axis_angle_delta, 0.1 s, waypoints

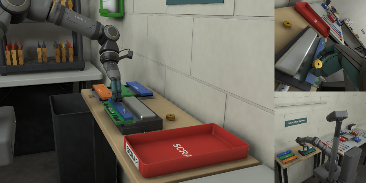R 499 43 65, 1 0 -100, -22 -98 0, 34, tips 13 16 105, 20 62 105, 5 63 105. Base. Camera 245 -834 342, 34 90 -27, 94 -35 0

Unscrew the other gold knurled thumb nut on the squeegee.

position: -0.1 0.1 -0.1; rotation: 0.01 0.01 -1.00 44.4; gripper: 3.4; thumb: 0.0 0.0 0.0; index: 0.0 0.0 0.0; middle: 0.0 0.0 0.0
base: 0.0 0.0 0.0
